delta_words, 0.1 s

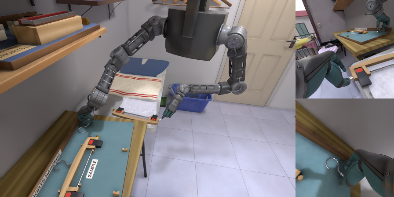R -322 661 706, 5 99 11, -97 2 23, 18, tips 15 24 124, 15 70 125, 6 44 74, -10 41 66. L 134 707 848, -45 90 1, 24 11 96, 13, tips 15 -27 125, 15 -67 126, 7 -43 74, -10 -40 66. Base. Camera 1500, 2 56 83, 100 -4 0

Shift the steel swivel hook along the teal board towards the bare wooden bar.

R left 2 down 1 cw 2 close 1t500500500i500500500m500500500r500500500 L right 0t500501500i500500500m500500500r500500500 B500500500
